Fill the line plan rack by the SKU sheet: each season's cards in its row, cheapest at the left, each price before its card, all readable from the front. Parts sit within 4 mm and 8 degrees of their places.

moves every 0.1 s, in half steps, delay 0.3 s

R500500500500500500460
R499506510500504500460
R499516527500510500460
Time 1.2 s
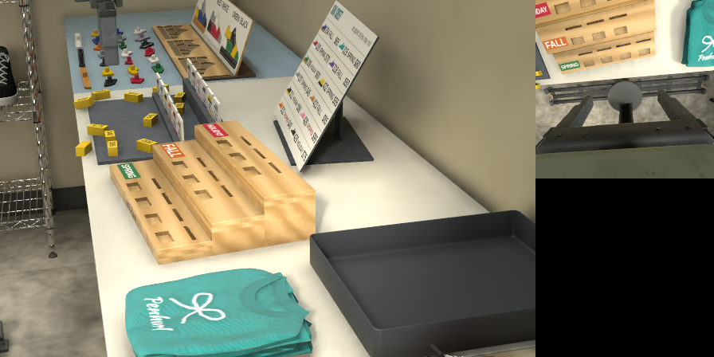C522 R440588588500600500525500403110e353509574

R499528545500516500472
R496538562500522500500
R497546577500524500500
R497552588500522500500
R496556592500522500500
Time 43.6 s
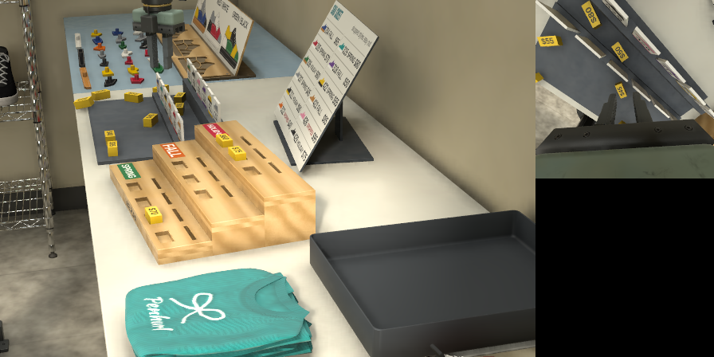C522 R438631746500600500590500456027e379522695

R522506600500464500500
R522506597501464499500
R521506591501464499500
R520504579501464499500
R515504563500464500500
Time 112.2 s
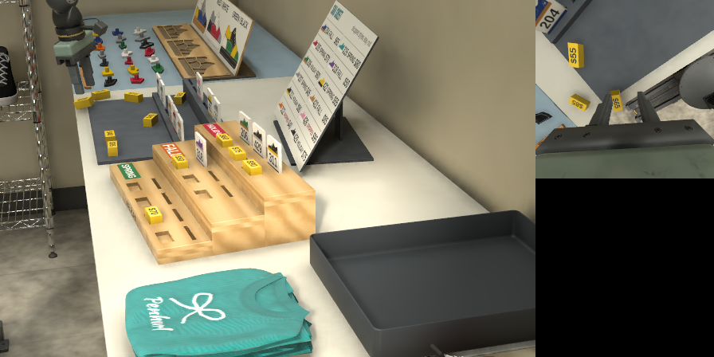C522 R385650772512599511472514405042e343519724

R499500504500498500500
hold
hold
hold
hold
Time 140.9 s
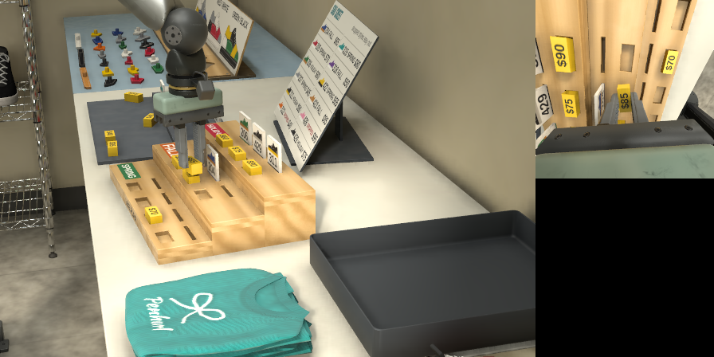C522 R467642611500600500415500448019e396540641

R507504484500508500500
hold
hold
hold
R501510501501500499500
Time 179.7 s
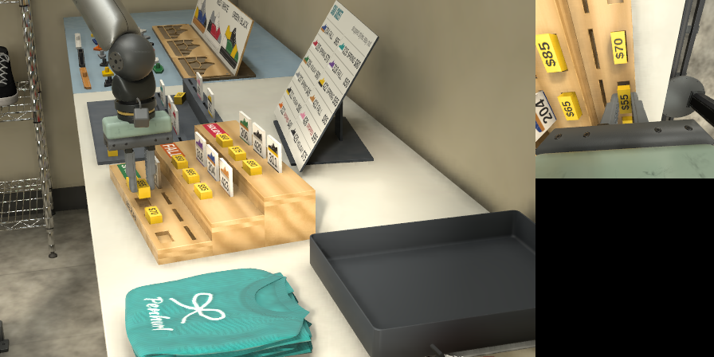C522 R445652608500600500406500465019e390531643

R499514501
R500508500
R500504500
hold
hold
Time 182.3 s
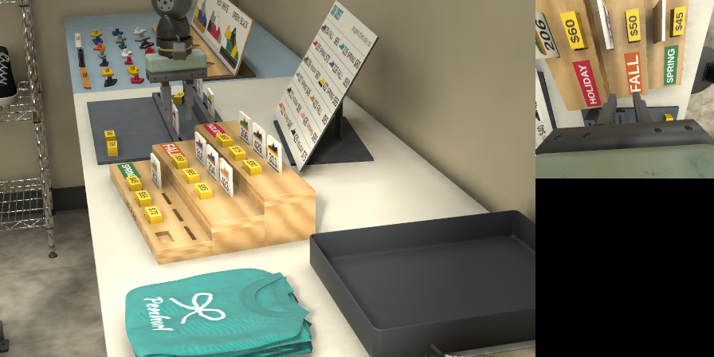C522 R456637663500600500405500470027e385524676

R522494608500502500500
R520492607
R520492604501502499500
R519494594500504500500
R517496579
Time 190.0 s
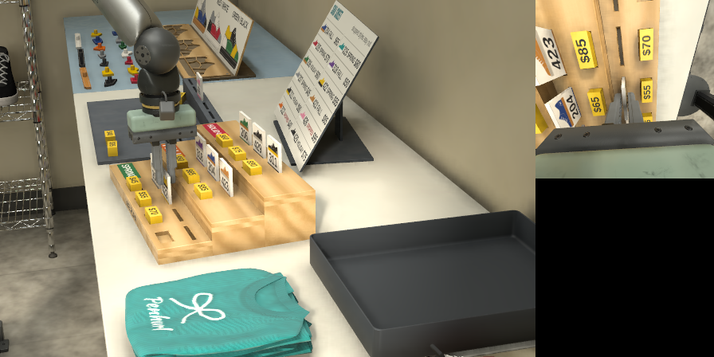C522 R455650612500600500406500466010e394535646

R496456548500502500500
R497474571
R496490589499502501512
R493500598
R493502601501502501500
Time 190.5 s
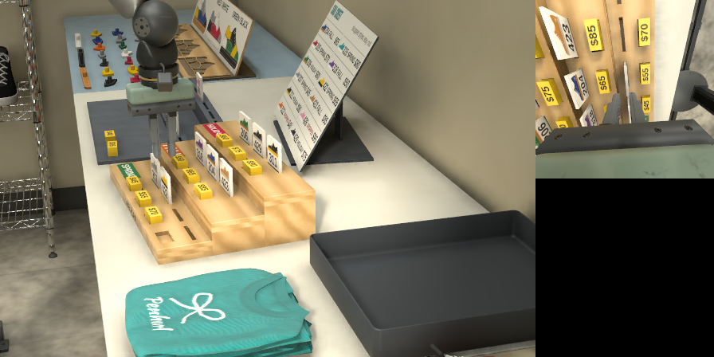C522 R454639619500600500406500467015e390528651

R493502601501504501500
R493502604500504500500
R493502604
R493502604500502500500
R492504602
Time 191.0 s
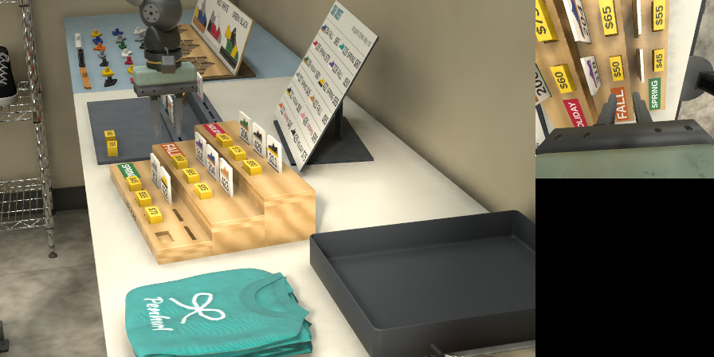C522 R452639647499600500405499469027e386523666

R492504602501502499500
R495502602
R495502602500502500500
R493504604
R493504601500504500500
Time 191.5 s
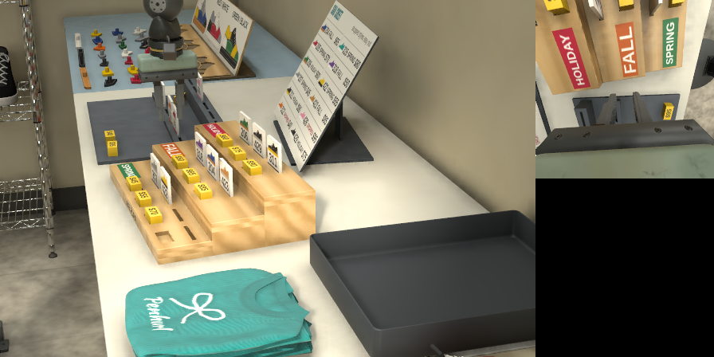C522 R450640676500600500404500471027e382522681

R493502595
R494500585
R495502572501502501500
R496502554
R497500538500502500500
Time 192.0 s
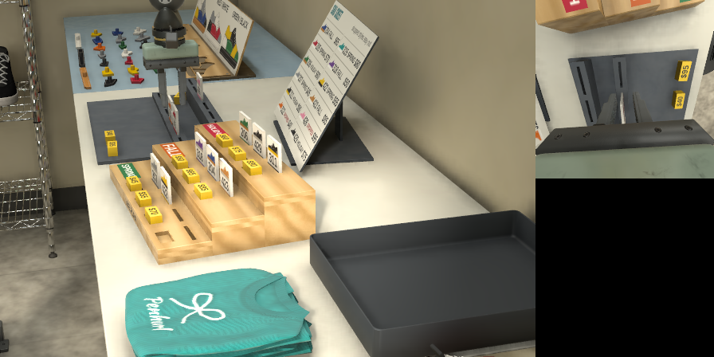C522 R448641703500600500404500473027e378525696

R498500523
hold
hold
hold
hold
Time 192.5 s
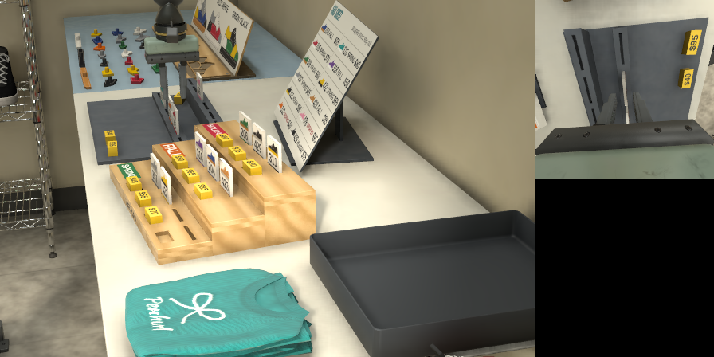C522 R447641715500600500403500475027e377527703

R500520500501500499500
R499538499
R499540499
R501532499
R500524500
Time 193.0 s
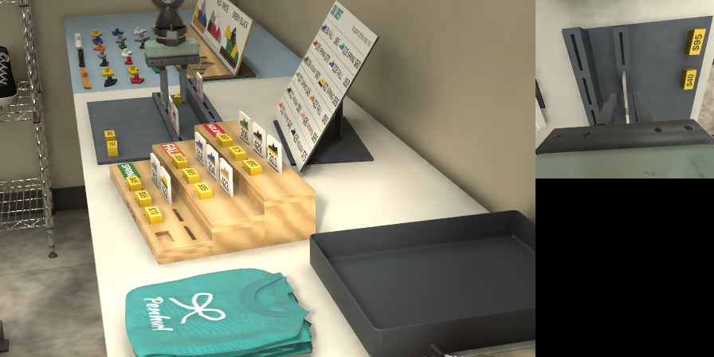C522 R447644715500600500403500475027e377528703

R500514500
R500506500
hold
hold
R499500501500500500473
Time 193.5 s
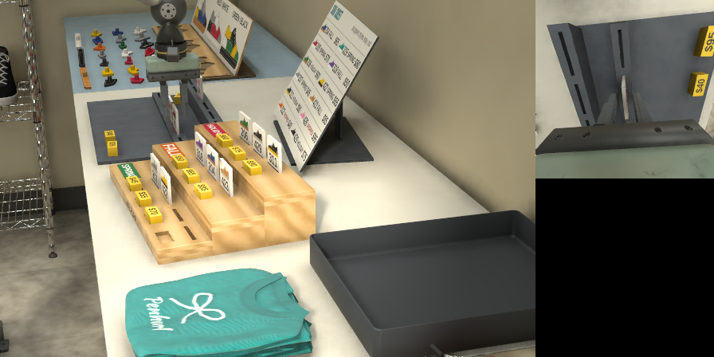C522 R447651715500600500403500475027e380532703

hold
R500500500
hold
R500496500
R500482500
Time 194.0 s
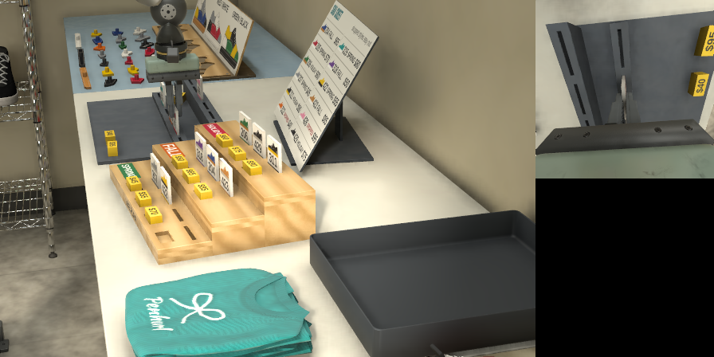C522 R447651715500600500403500475004e380532704

R500464500
R500448494
R501440484
R504452463
R508468439500498500500
R510476416
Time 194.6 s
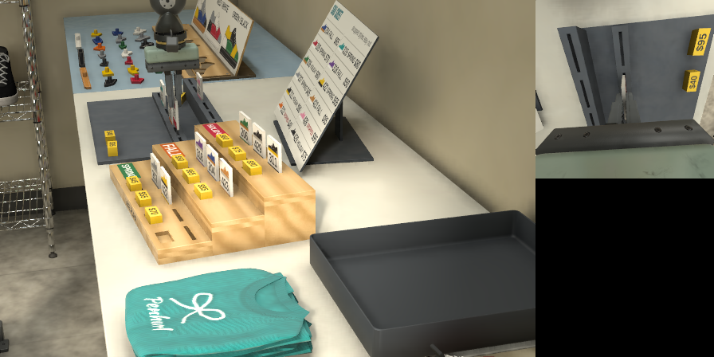C522 R447644714500600500403501475004e377528702

R512476402500498500500
R512478396499498501500
R512478396499498501500
R511480395500498500500
R512484393500498500500
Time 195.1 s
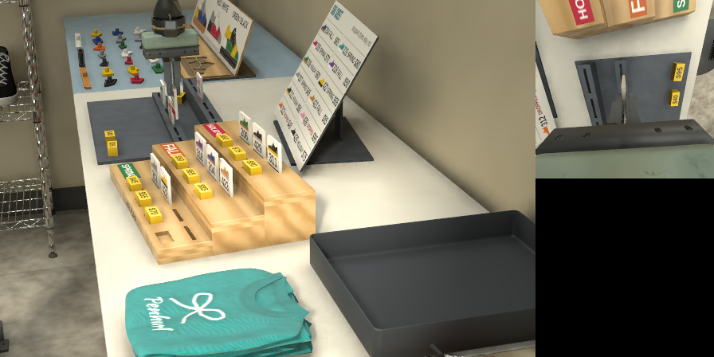C522 R450634696501600501404501473004e377521692

R512488393500498500500
R514490395500498500500
R512492393500498500500
R512494393
R512494393499498499500
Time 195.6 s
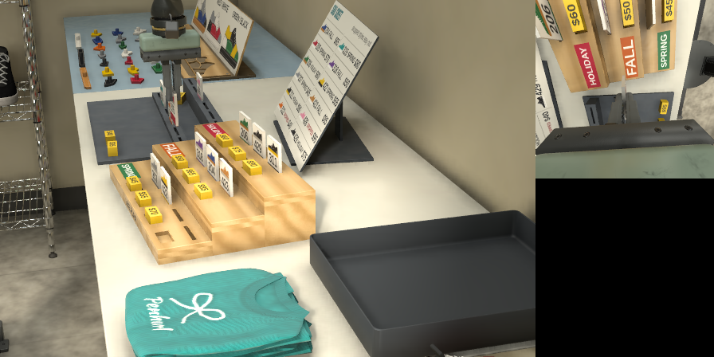C522 R453629666500600500404500471004e380518678

R512496393
R514496395500498500500
R512498393499496501500
R512498393
R512498396500498500500
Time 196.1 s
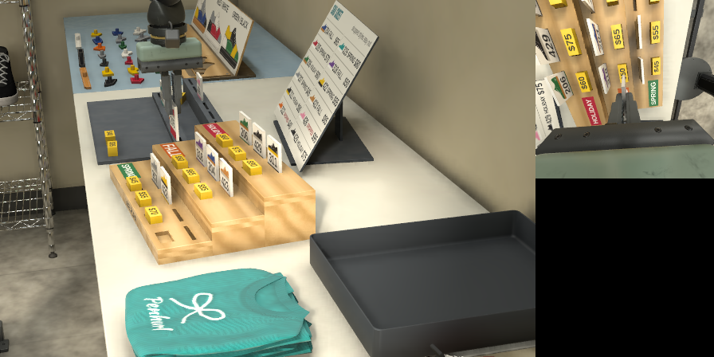C522 R457627636501600500405501470004e384520663

R512500399
R510506408499498499500
R508526428499498499500
R507544449500498500500
R506556467500498500500
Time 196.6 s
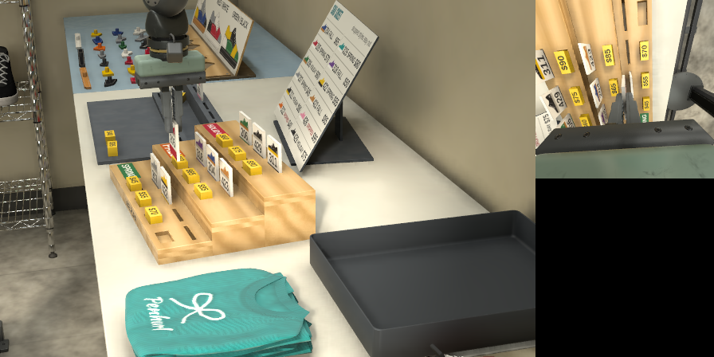C522 R460626607500600500405500468004e389528646

R504558479
R500548489499498499500
R501534496
R500516500
hold
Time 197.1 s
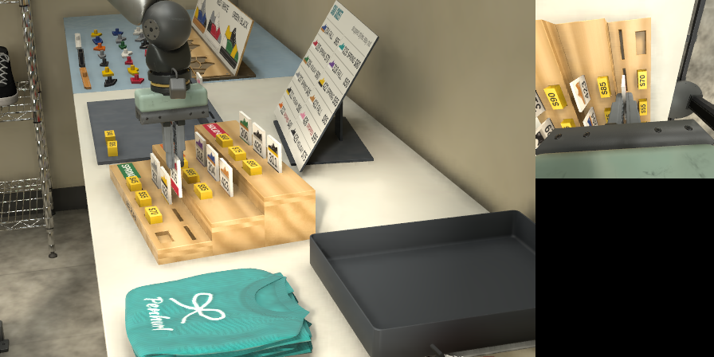C522 R462638594500600500406500466004e394539637

hold
hold
hold
R500510500501500501500
R500520500503498503500
R500522500
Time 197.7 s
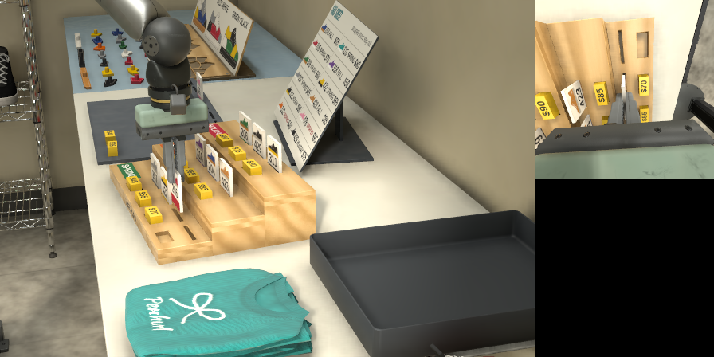C522 R462643593500600499406500465004e395541636

R500520500
R500520500
R500520500
R500514500
R499508499
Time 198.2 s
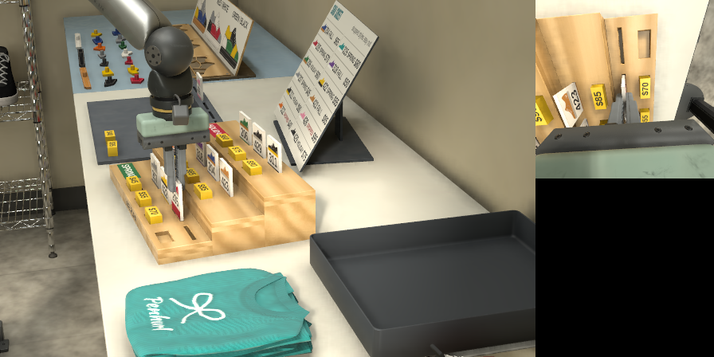C522 R462647593499600501407499464004e396544635

hold
hold
R500502500500500500510
R500502500500500500506
hold
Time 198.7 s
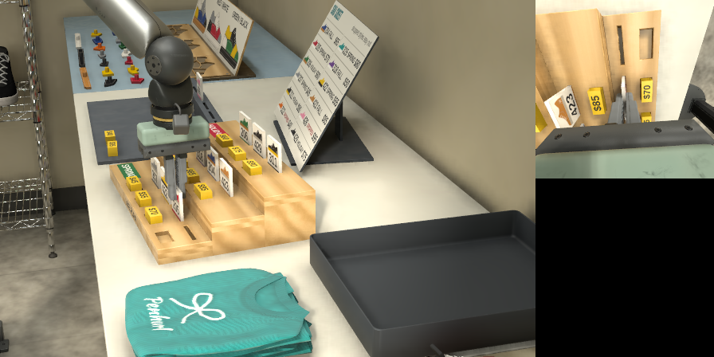C522 R462650593499600501407500464004e397546635

hold
R500490500500500500505
R499472501
R499458513500498500500
R497456530500494500500
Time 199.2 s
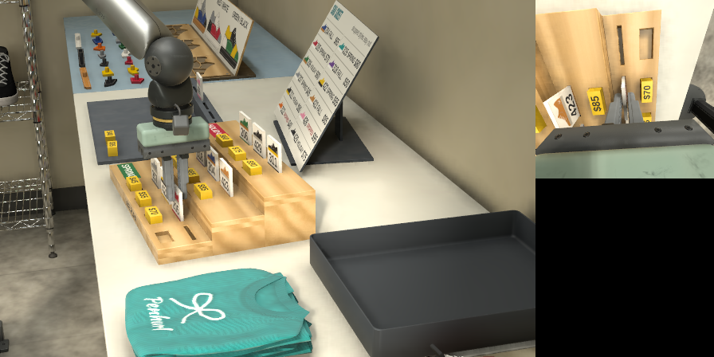C522 R462651593499600501407500464010e397546635

R495464555500490500500
R493472581500486500500
R490476595500484500537
R489476602500484500500
R488476607500484500500
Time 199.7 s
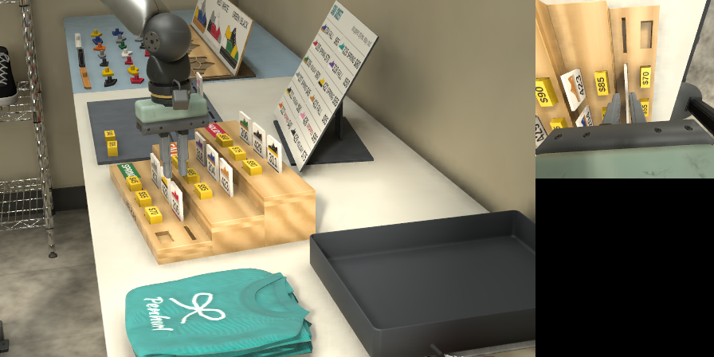C522 R461641600500600501408500460015e394538640

R488478607500484500500
R488482607500484500500
R488490607500484503500
R489498608501484501500
R489504608500484500500
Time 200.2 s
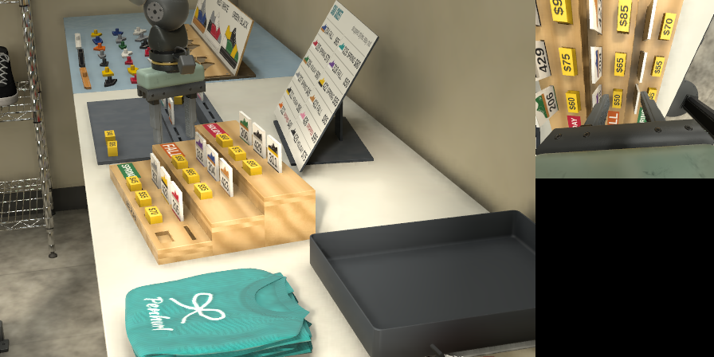C522 R458634628500600500416500446052e388525655

R486506608500484500500
R488508609500484500500
R489508608500484500500
R486506608500484500500
R488506607500484500500
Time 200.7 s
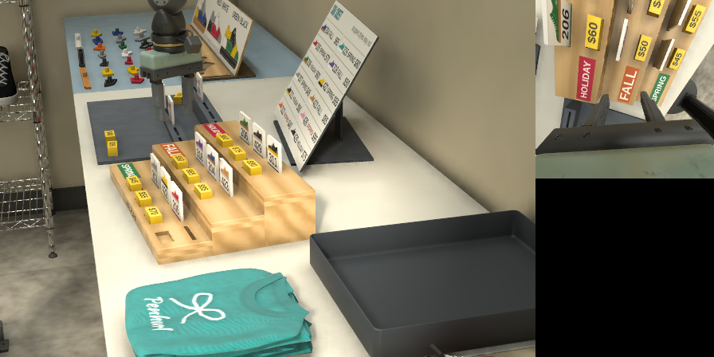C522 R454634658500600500425500434052e384520669

R489506608500482500500
R488508609500484500500
R486508608500484500500e490514554
R489506608500484500500e490516554
R489506608500484500500e492518550
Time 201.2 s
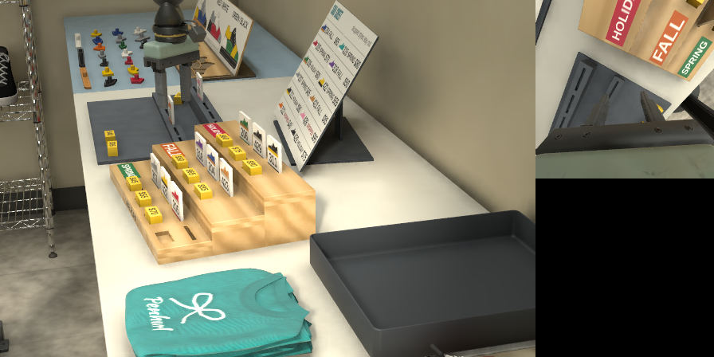C522 R451636686500600500435500424052e381521683

R488508607500484500500e493520548
R488508609501484499500e493524548
R488508609503484500500
R488506607500484500500
R489506605500484500500
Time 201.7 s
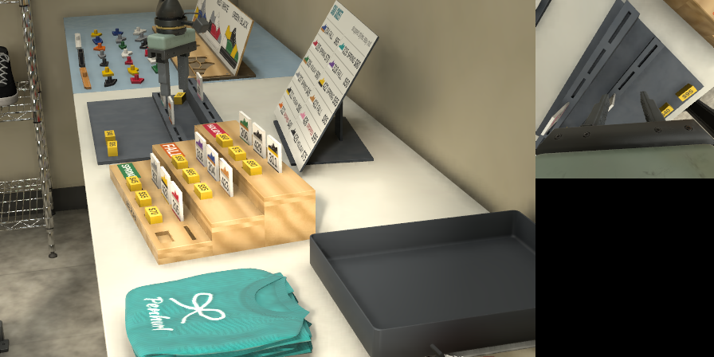C522 R448638716500600499448499415052e378525698

R488508609500484500500
R489508608500484500500
R486508608501484499500
R488508607501484499500
R489510602500484500500
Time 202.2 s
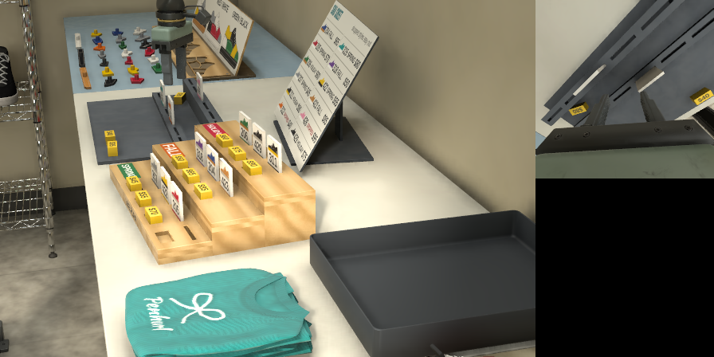C522 R444640749500600500464499407052e376535711

R490520587500484500500
R492534564501482499500
R497538541501486499500
R498534523501490501500
R499524510501494501500
